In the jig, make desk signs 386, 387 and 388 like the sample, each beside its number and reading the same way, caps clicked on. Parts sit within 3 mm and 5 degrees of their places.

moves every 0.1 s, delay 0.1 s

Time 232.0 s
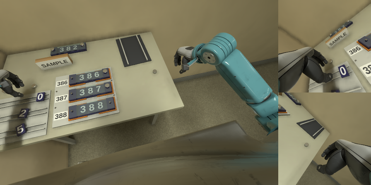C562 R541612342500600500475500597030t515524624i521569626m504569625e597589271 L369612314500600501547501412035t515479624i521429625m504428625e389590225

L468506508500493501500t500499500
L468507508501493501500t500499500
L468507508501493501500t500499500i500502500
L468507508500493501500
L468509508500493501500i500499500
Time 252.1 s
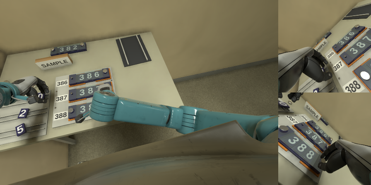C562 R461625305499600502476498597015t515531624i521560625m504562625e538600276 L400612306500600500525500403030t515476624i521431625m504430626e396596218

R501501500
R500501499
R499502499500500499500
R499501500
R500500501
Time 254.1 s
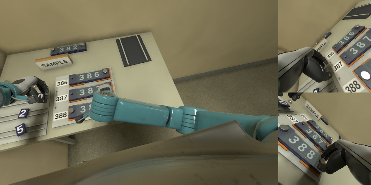C562 R462625305500600502476498597025t516527624i521567625m504567625e538600276 L400612306500600500525500403030t515476624i521431625m504430626e396596218

hold
R500497500
R500491500
R499490507
R497494519498500500500
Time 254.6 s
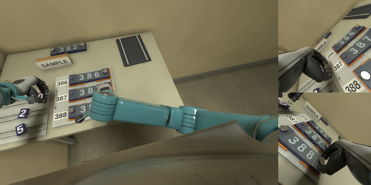C562 R462623306500600502476498597030t515524624i521569625m504569625e537600277 L400612306500600500525500403030t515476624i521431625m504430626e396596218

R497500521
R499504512
R500506503
R501508501
R501509501t500502500
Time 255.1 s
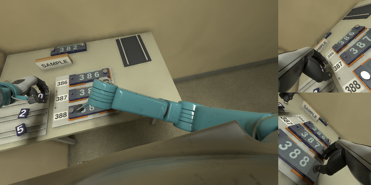C562 R460623312499600500476500597032t515522624i521569625m504569625e536598279 L400612306500600500525500403030t515476624i521431625m504430626e396596219

R501510500
R501511500t501504500
hold
R502508500t501505500
R502504500t502505500
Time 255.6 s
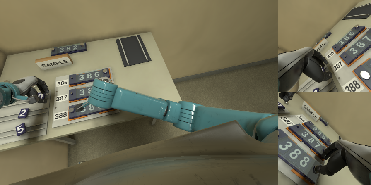C562 R460623312499600499476501597032t514522624i521569625m504569625e536598279 L400612306500600500525500403030t515476624i521431625m504430626e396596219

R501501500
R501498500t501505500
R501498494t501505500e502499500
R503499481t500501500e503502495
R504503479t499498500
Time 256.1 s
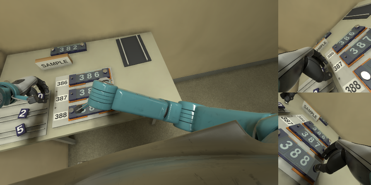C562 R461623309500600500476500597027t516527624i521569625m504569625e536599278 L400612306500600500525500403030t515476624i521431625m504430626e396596218

R502509488t499497500
R501511497
R500508500
R500504500
hold
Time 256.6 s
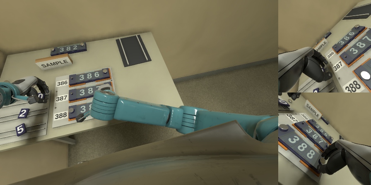C562 R462626306500600500476500597030t515525624i521569625m504569625e538600276 L400612306500600500525500403030t515476624i521431625m504430626e396596218

hold
Rt500506500i500494500m500495500
Rt500512500i500489500m500489500
Ri500488500m500489500
Rt500504499i500497499m500499500
Rt501506498i500498498m500502499
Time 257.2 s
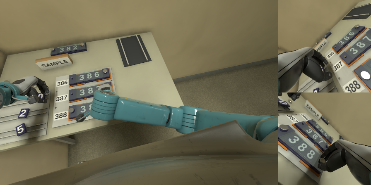C562 R462626306499600500476500597016t515531625i521562626m504561626e538600276 L400613306500600500525500403030t515476624i521431625m504430626e396596218

hold
R500500500t501509498i500494499m500497499
R500499500
R500498501t500506499
R500497500i500495499m500498500
hold
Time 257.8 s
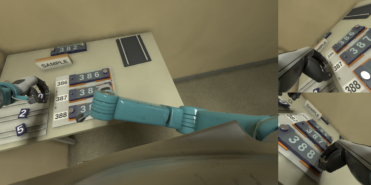C562 R462626305500600500476500597015t515531625i521562626m504562625e538600276 L400613306500600500525500403030t515476624i521431625m504430626e396596218

hold
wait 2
R500498500
R500497500
hold
hold
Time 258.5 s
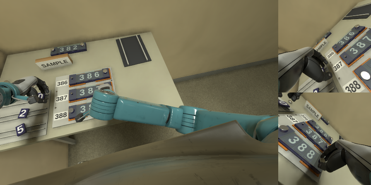C562 R462625305500600500476500597015t515531625i522562626m504562625e537600276 L400613306500600500525500403030t515476624i521431625m504430626e396596218

hold
R499500500
R499501500
R499502501
R499502501
R500501500
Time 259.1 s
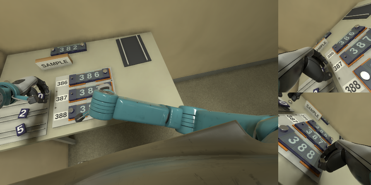C562 R461625306500600500476500597015t515531625i522562626m504561625e537600276 L400613306500600500525500403030t515476624i521431625m504430626e396596218

R500501499
R500502499
R500502500
R501501500
R501502500
hold
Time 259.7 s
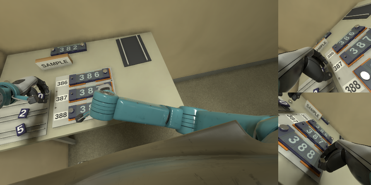C562 R461626305499600500476500597016t515531625i522562626m504561625e538600276 L400613306500600500525500403030t515476624i521431625m504430626e396596218

hold
Rt500503499i500498499
R501501500t499500500i500499500m500499500
Rt500499500i500501500m500501500
Rt500498500i500502500m500502500
Rt500498500i500503500m500503500
Rt500497500i500503500m500504500
Rt500492500i500508500m500507500
Ri499508500m500505500
Rt500493499i499508499
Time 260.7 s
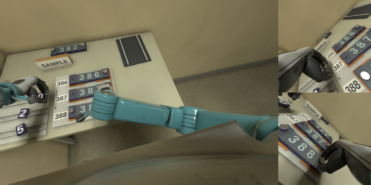C562 R462626305500600500476500597029t515524625i522569626m504569625e538600276 L400613306500600500525500403030t515476624i521431625m504430626e396596218

Rt500497499
R500500501t500501500
R500499500t500502500i500499500
R500492500i500497500
R500482500t500502500i500496501
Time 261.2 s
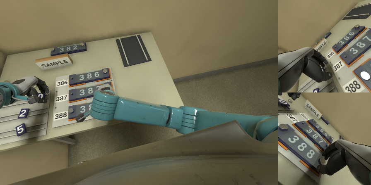C562 R462625305500600500476500597032t515523624i521572625m504569625e538600276 L400613306500600500525500403030t515476624i521431625m504430626e396596218

R508478505t500501500
R523482511
R540486519e532499514
R552487525
R558487528
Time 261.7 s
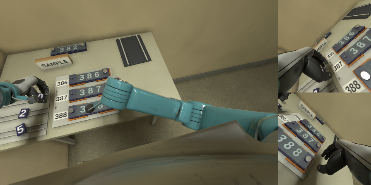C562 R477616313499600500476500597030t515524624i521569626m504569625e549599281 L400613306500600500525500403030t515476624i521431625m504430626e396596218

R560489528
R561490529500499499500
R561492529e557485504
R561494529
R561496529
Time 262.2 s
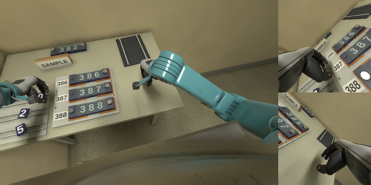C562 R509611328500600500475500597030t515524624i521569626m504569625e579593283 L400612306500600500525500403030t515476624i521431625m504430626e396596218

R560498529
R560500529500500500500
R553503525
R541506519
R525507512500500500500
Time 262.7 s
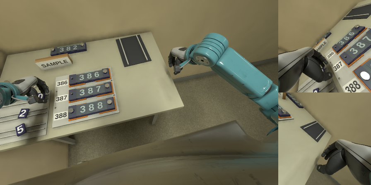C562 R537612341500600500475500597030t515524624i521569626m504569625e602582277 L400612306500600500525500403030t515476624i521431625m504430626e396596218

hold
R502501501
hold
R500500500
B504499500
B516495499
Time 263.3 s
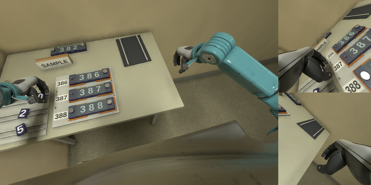C562 R540613342500600500475500597030t515524624i521569626m504569625e604581276 L400612306500600500525500403030t515476624i521431625m504430626e396596219

B531490497
B542486496
B545484495
B541486496
B529490497
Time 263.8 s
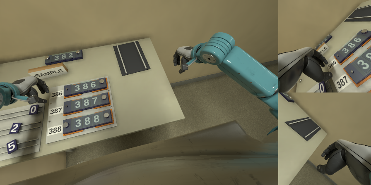C563 R540613342500600500475500597030t515524624i521569626m504569625e604580277 L400613306500600500525500403030t515476624i521431625m504430626e396596220

B513496499
hold
hold
hold
hold
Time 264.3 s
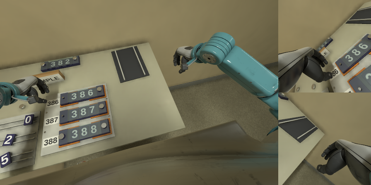C562 R540612343500600500475500597030t515524624i521569626m504569625e604581276 L400612306500600500525500403030t515476624i521431625m504430626e396596219

hold
hold
L489497500500498500500t500501500i500499500
L475494501500495500500
L459495501500492500500
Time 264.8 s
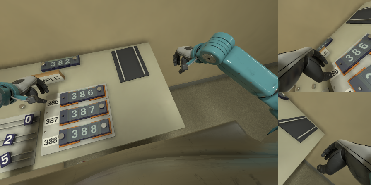C562 R540613342500600500475500597030t515524624i521569626m504569625e603581276 L397612306500600500527500404030t515476624i521430625m504430626e395595218

L447499501501489500500
L440502501501488500500
L439504501501488501500
L439507501500488501500
L440509501500487501500
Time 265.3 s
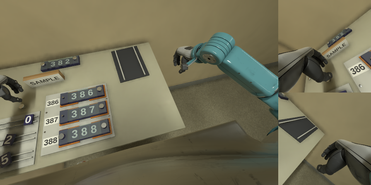C562 R540613342500600500475500597030t515524624i521569626m504569625e604581276 L368612307500600501545501411031t515476624i521430625m504430626e388591219

L440511501501487501500
L440513501501488501500
L439515501501488501500
L441517501501488501500
L453518500500490501500
